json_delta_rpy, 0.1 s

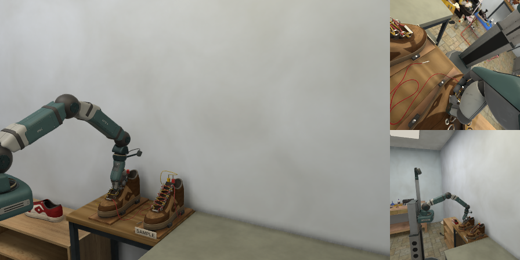R 644 44 128, 36 13 -92, -90 -21 -39, 4, tips 18 33 106, 18 61 108, 6 43 74. Camera -510 -1370 876, 74 62 -25, 64 -77 0

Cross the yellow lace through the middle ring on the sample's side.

{"arm": {"position": {"x": 1.4, "y": 0.6, "z": -2.7}, "grip": 0.05}}
